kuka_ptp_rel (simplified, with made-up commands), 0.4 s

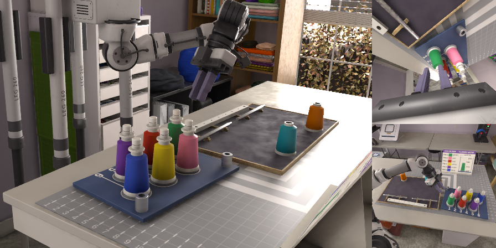R joints -52 100 73 112 56 76 48, 655 -152 155, -7 -51 -85, 94 -32 11, 22. Torso joints 640. Base. Camera 1244 -1022 436, -55 77 -32, 81 59 4

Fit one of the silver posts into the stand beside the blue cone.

PTP_REL {A1 -16.72, A2 -8.73, A3 0.42, A4 6.61, A5 -0.90, A6 -2.87, A7 -1.82}
